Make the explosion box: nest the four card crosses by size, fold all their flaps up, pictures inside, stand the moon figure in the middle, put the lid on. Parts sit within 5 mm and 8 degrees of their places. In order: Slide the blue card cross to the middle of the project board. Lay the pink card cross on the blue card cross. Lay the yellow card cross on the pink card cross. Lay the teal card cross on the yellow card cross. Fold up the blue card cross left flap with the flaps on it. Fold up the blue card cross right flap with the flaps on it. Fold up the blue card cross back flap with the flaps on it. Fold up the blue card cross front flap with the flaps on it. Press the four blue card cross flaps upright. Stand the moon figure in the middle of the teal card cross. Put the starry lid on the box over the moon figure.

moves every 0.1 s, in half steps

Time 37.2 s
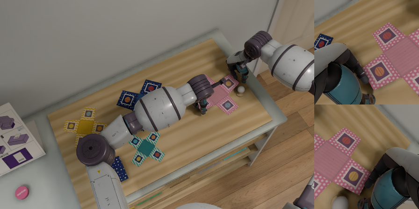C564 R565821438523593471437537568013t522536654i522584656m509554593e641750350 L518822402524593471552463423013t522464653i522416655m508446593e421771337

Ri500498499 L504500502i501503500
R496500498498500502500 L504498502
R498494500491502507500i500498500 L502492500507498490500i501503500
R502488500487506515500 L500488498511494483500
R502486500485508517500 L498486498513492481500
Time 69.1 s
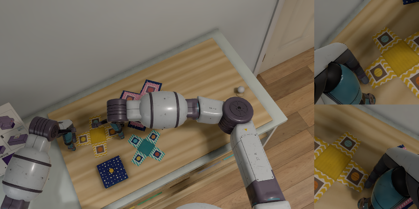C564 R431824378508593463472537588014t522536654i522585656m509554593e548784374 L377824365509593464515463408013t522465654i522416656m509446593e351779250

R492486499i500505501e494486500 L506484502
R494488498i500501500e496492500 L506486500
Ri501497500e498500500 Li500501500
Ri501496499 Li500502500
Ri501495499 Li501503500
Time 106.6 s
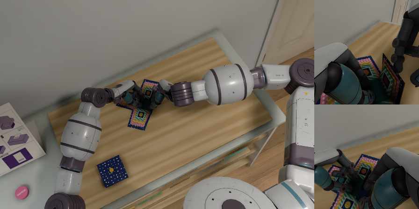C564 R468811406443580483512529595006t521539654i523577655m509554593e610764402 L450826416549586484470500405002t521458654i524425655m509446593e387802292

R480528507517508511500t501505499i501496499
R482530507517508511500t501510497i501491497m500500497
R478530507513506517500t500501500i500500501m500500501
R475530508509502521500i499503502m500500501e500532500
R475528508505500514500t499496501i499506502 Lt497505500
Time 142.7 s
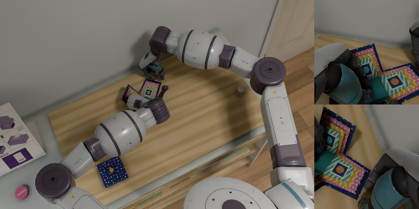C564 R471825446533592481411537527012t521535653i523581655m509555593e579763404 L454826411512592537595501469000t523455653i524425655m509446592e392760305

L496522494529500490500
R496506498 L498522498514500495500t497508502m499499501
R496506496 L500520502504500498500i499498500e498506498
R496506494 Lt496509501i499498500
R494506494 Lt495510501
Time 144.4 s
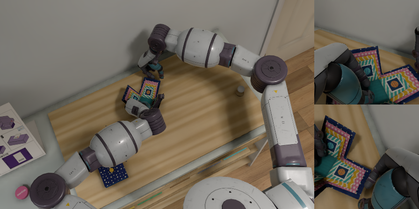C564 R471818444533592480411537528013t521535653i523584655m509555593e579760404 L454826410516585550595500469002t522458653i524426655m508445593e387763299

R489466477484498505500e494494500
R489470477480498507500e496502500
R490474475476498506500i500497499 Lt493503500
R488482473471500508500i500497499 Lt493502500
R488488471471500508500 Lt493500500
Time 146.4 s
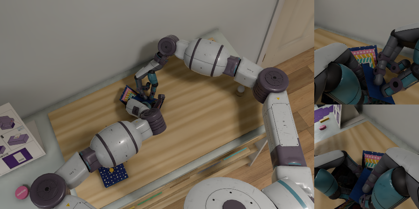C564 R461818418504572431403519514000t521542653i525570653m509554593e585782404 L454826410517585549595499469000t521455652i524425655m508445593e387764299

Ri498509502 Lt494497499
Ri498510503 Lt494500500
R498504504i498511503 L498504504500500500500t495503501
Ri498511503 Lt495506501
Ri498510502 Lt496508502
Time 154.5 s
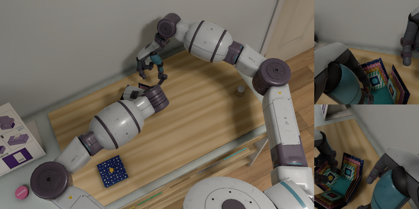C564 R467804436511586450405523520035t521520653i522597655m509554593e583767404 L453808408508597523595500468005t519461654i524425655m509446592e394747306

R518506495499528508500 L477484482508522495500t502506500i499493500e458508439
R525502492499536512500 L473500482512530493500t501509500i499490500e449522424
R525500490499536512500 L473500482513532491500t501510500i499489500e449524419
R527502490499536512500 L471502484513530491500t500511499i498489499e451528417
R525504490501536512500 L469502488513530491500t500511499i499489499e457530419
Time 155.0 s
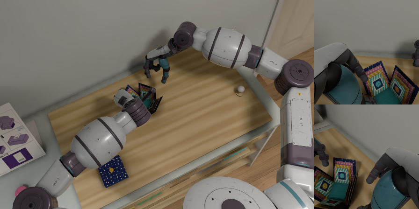C564 R472805434486586451415515550036t521519653i522597655m509554593e604768403 L446806403521593529582499443026t521474653i522409655m509446592e383751287

R525504488501536510500 L468504492513530491500t500509500i499492500e461532419
R523502485501534510500 L466504492511532489500i500495500e465532420
R521504483501534512500 L464506494511532489500e471530424
R521502483501534512500 L462504498511530489500
R521502481501534510500 L464502502511530487500
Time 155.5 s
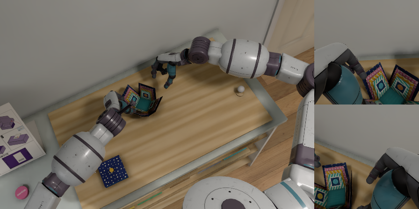C564 R477805431463584461434506575036t521519653i522597655m509554593e623766398 L438806402537588530563500423037t521482653i522403655m509446592e374758268

R521504479503536510500 L464504504509530487500
R519504479503536510500e545486481 L461504507509530487500
R517500479503532508500 L463504508509528487500
R509500487502520506500 L476502506507518490500
hold
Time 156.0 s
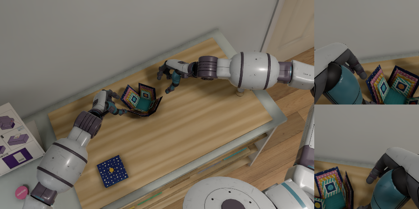C564 R481806427449582474455500589036t521519653i522597655m509554593e634764394 L431806403551582526545500411037t521482653i522402655m509446592e372764258

L500500502
hold
R502500500
hold
R500498500
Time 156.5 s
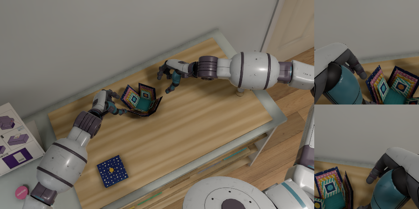C564 R481806427449582474455500589036t521519653i522597655m509554593e634764394 L431806403551582526545500411037t521482653i522402655m509446592e372764258

R500498498 L500500498
hold
hold
L500498500
hold
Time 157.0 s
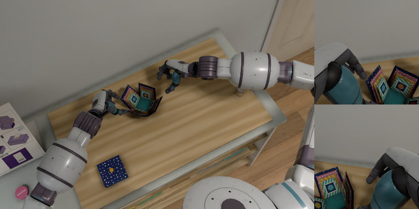C564 R481806427449582474455500589036t521519653i522597655m509554593e634764394 L431806403551582526545500411037t521482653i522402655m509446592e372764258

R498514494500506500500 L494512502500506500500
R497536482500514500500 L484534503500514500500
R489552477500514500500e492516505 L488550507500514500500e500514502
R481554483500508500500 L503552508500508500500
R469538486 L527538514
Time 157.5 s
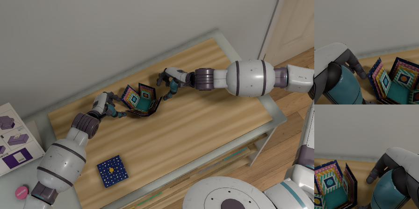C564 R478816423447582479463500593036t521519653i522597655m509554593e632767394 L430816404553582521537500407037t521482653i522402655m509446592e372767259

R457520481 L545518519
R451502479 L551504519
R451498481e453494517 L547500517
R461500485 L539500515e508494531
R471500488 L529500512
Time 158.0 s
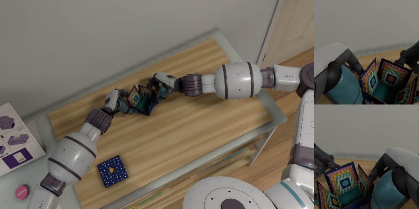C564 R466817418447582479463500593036t521519653i522597655m509554593e621768399 L442817409553582521537500407037t521482653i522402655m509446592e374768268

R484500493 L518498507
L506500500
R514496505 L488496495
R535490512t501499500 L465490486
R545476517 L455476481
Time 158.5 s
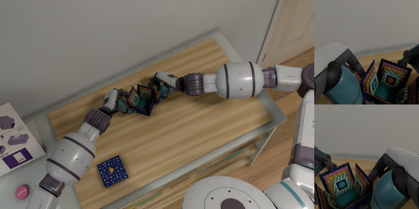C564 R468816419447582479463500593036t521519653i522597655m509554593e623768398 L440816408553582521537500407037t521482653i522402655m509446592e373768267

R541458515 L459458481e494484470
R533442514 L467446486e496474474
R527436514 L473436490
R517446509 L482446495
R508476503 L492474497
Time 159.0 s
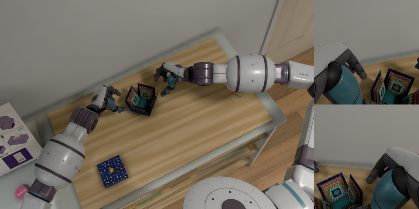C564 R477802422446582479463500593037t522518653i522597655m509554593e630763395 L431802404553582522537500407037t521482653i522402655m509446592e372763260

hold
hold
hold
hold
hold
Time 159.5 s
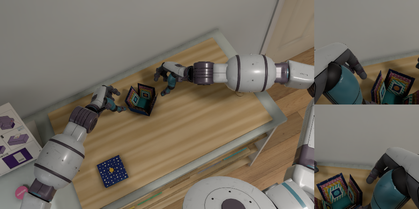C564 R477802422447582479463500593037t522518653i522597655m509554593e631763395 L431802404553582521537500407037t521482653i522402655m509446592e372763260

Lt500503500i501495501m499500505
R500500502 Lt500513501i504488502m498495525
Lt500521501i508477501m498469551
Lt501523499i508479499m500441551
Lt500519497i508483497m502433531
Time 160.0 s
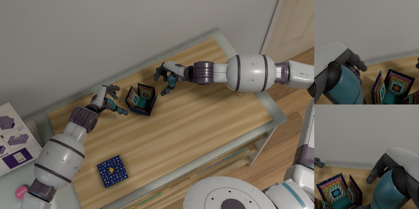C564 R477802422447582479463500593037t522518653i522597655m509554593e631763395 L431802405553582521537500407095t522505654i530378655m507403651e372763260

Li505490498m502461510
Lm501479501
hold
hold
hold
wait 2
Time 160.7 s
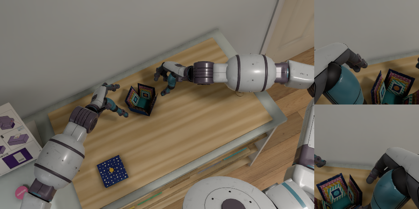C564 R477802422447582479463500593037t522518653i522597655m509554593e631763395 L431802404553582521537500407119t521513652i534372654m509370654e372763260

B499497499
B497492497
B495487495
B493483493
B492479492
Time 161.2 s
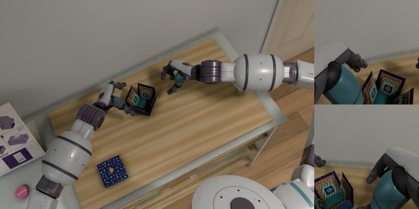C564 R486802424446582479464500593037t522518653i522597655m509554593e638763394 L440802407553582521536500407119t521513652i534372654m509370654e378763263

B491475490
B489471489
B488468488
B487466487
B486464486
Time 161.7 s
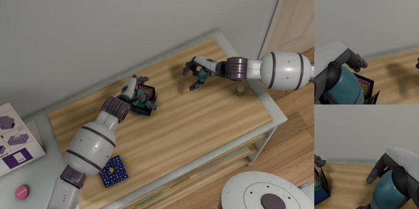C564 R508802428446582482468500595037t522518653i522597655m509554593e660763392 L462802412554582519532500405119t521513652i534372654m509370654e395763271

B485463485
B485462485
B485462485
B485462486
B486464486
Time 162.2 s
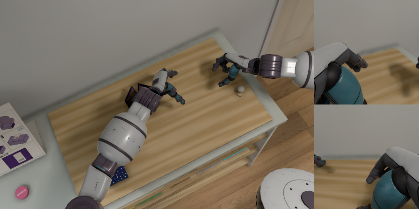C564 R541802431445582484473500596037t522518653i522597655m509554593e690763387 L493802418555582516527500404119t521513652i534372654m509370654e419763281

B487466486
B488468487
B488470489
B490473490
B491477491
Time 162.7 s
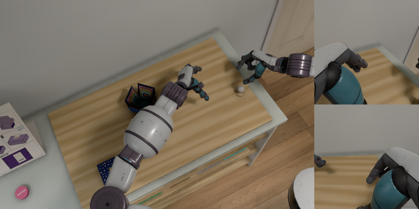C564 R567802433444582487477500597037t522518653i522597655m509554593e715763382 L520802422555582513523500403119t521513652i534372654m509370654e439763289

B493482492
B495487495
B497491497
hold
hold
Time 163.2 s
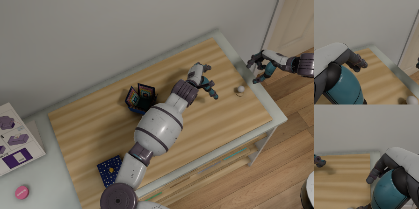C564 R577802433444582488479500598037t522518653i522597655m509554593e724763380 L530802423555582512521500402119t521513652i534372654m509370654e447763291

hold
hold
hold
hold
hold
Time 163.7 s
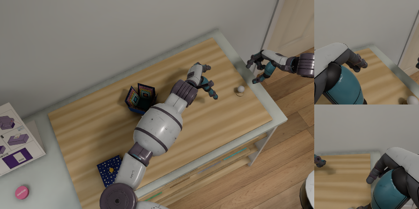C564 R577802433444582488479500598037t522518653i522597655m509554593e724763380 L529802423556582512521500402119t521513652i534372654m509370654e446763291

hold
hold
R524498536500498500500t500497500i500503500 L526504500495492510500t500492502i500503501m500503500
R547498573t500494500i500506500 L552508499489482521500t500488501i500506500m500506500
R562498594500498500500t500491500i500509500 L566510500486478527500t500486501i500509500m500509500
R560498592500496500500t500491500i500509500e511500493 L566510502488476527500t500488500i500509499m500510500e543454571
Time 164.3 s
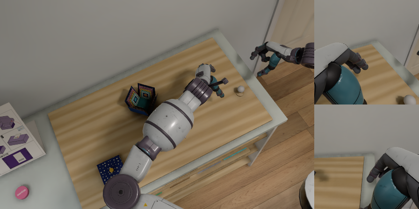C564 R585801445444582487478500597046t522513653i522603655m509554593e726764378 L537804423545589512531497405103t521502653i534379655m509376654e450758299

R556496590e506500496 L562510500488476527500t500496500i500509500m500511500e551450581
R554494588502498500500e502504500 L560508500488478527500t500496500i500505500m500510500e557450584
R556496588502498500500e496508504 L562510500488478527500i500505500m500505500e566454587
R558498590500498500500e491510507 L564510500488478527500t500497500i500501500m501500500e574456589
R556500590500498500500e485512511 L566510500486478527500t500492500i500503500m500502500e582460590
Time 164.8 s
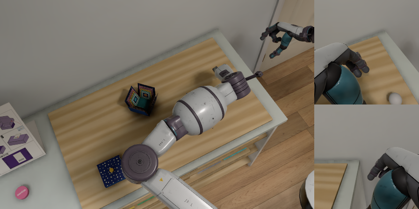C564 R600800468445582485474500597054t522507653i521609655m509554593e726765379 L552807423521597509551497414085t521494653i534389655m509388654e466746320

R551498583e483510513 L564510502486478527500t500499500i500501500m500501500e594456590
R531498552 L564512502486478527500t500502500m500502500e601462587
R513498519502500500500 L560510500488478525500e597470577
L538506498493486516500e569478549
Le527492518
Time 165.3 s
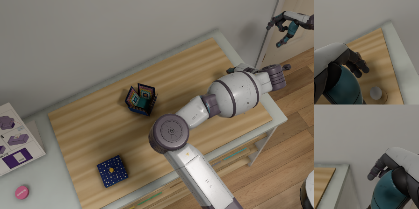C564 R607800480444582484473500596054t522507653i521609655m509554593e723767380 L566810423501600500566500425084t521494653i534390655m509390654e488738340

R496498498
hold
hold
hold
R504502500 L504500500
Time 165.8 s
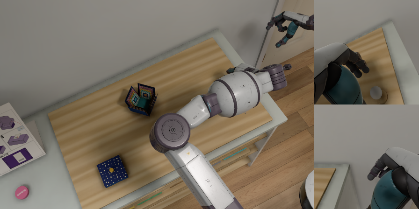C564 R607800480444582485473500596054t522507653i521609655m509554593e723767380 L566810423500600500566500425084t521494653i533390655m509390654e488738340

R502500502 L504500500
R502500502
hold
hold
L502500500
L502512502500500502500t500497500i500503500m500503500
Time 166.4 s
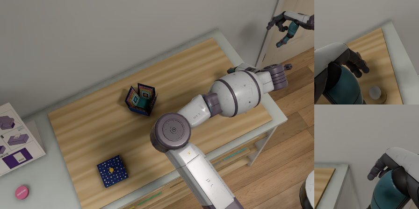C564 R607800480444582485473500596054t522507653i521609655m509554593e723767380 L566810423500600500566500425084t521494653i533390655m509390654e489738340

L500538506t500494500i500507500m500507500
L498554506t500490500i500509500m500509500
L498552504t500489500i500510500m500510500e501522508
L500538500t500489500i500510500m500511500e504512506
L502522500t500501500i500501500m500501500
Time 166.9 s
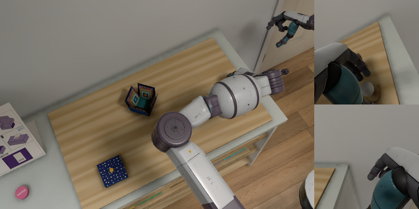C564 R607800480444582485473500596054t522507653i521609655m509554593e723767380 L566821424499600500566500425058t521481653i533403655m509403655e489743343

L500510500500500500500t500498500i500502500m500502500
Lt500501500i500503500m500503500
Lt500496500i500505500m500505500
Lt500494500i500505500m500505500
Lt500491500i500507500m500506500
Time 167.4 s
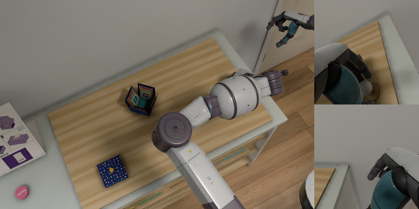C564 R607800480444582485473500596054t522507653i521609655m509554593e723767380 L566822424500600500566500425050t521478653i533408655m509408654e489744343

Lt500490500i500509500m500509500
Lt500489500m500510500
Lt500496500i500505500m500505500
Lt500496500i500504500m500504500
Lt500499500i500501500m500501500
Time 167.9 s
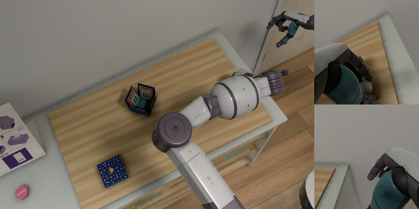C564 R607800480444582485473500596054t522507653i521609655m509554593e723767380 L566822424500600500566500425028t522467653i533418655m509419655e489744343

Lt500495499i500503499m500503499
Lt500498500i500501500m500501500
L500490500t500498500i500501500m500501500
L500476500t500495499i500502500m500503499
L500448500t500497499i500501500m500502499
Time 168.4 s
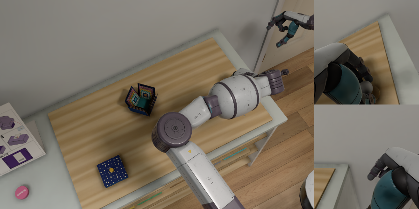C564 R607800480444582485473500596054t522507653i521609655m509554593e723767380 L566820424500600500566500425023t522464653i533420654m509420654e489743343

L500424500t500497499i500502499m500502499e499460486
L502404500i500502500e505446484
L502402500m500502500e505450484
R500500500 L500434500i500501500
L500476500t500498500
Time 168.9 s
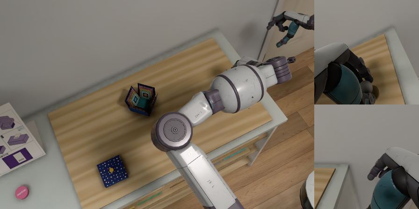C564 R608800480444582485473500596054t522507653i521609655m509554593e723767380 L566799424500600500566501425022t522463653i534421655m509420655e490733339

Lt500499500
Li499500500
Lt500499500i500499500
Lm500501500
L498500498
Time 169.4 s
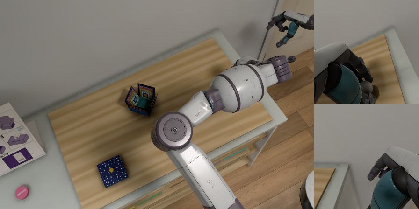C564 R607800480444582485473500596054t522507653i521609655m509554593e723767380 L566798424500600500566500425023t522464653i534420654m509421655e490732339

Lt500499500
L498500500
hold
hold
R459500487 L456496495500512500500
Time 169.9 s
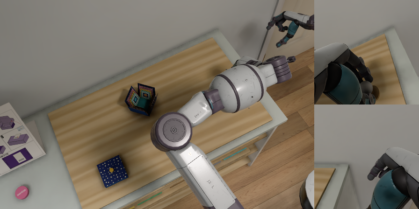C564 R607800480444582485473500596054t522507653i521609655m509554593e723767380 L566798424500600500566500425024t522464653i534420654m509421655e490733339

R417500475 L412494492500526500500e418510435
R390500465e452484527 L385496488500530498500e403518418
R390496465e448480527 L385498486500528498500e409524416
R398500469e444484526 L392500489500528498500e417526414
R404500472500500500500e442488526 L398500491500530500500e424526413
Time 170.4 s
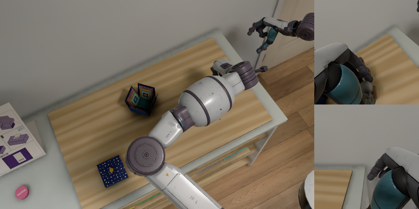C564 R582800473445582485473500596054t522507653i521609655m509554593e712763386 L540798421499600500546500411024t522465653i534420654m509421655e467737319

R402502470e440488526 L396500491500528500500e431528415
R398500467e436488524 L392500491500528498500e437530414
R396500467e434488524 L390502489500528498500e445530418
R406498472e434490522 L392500489500528498500
R443500482e461494511 L394500489500528500500
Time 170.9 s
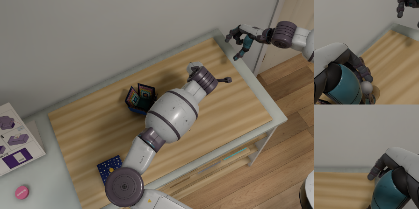C564 R556800465445582484473500596054t522507653i521609655m509554593e695760393 L512798418500600500521500402024t522465653i534420654m509421655e452745297

R482500495 L396500491500528500500
L398500491500528500500
L396500489500528498500
L392500489500528498500e481522453
R498500500 L392502491500528500500
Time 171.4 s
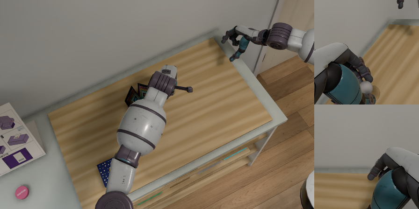C564 R554800464445582485473500596054t522507653i522609655m509554593e693760393 L484798416500600500495500400024t522464653i534420654m509421655e445752282

L394498491500528500500
L396500491500530500500
L396500489500530500500e495518490
L402500490500526500500e498508500
L438500494500516500500
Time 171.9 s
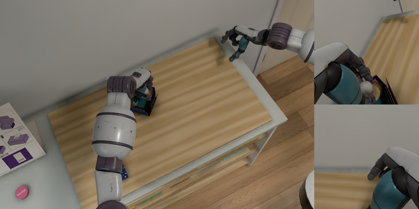C564 R554800464445582485473500596054t522507653i522609655m509554593e693760393 L457798413500600500470500405024t522465653i534420654m509421655e443757277

L478500499
hold
hold
hold
hold
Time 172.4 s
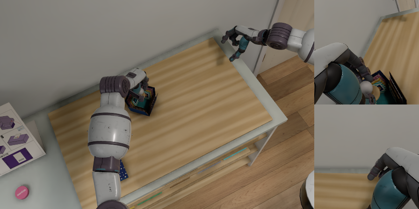C564 R554800464445582485473500596054t522507653i521609655m509554593e693760393 L454798413500600500467500405024t522465653i534420654m509421655e443758278

R498500500
R496500500 L500502502
hold
hold
hold
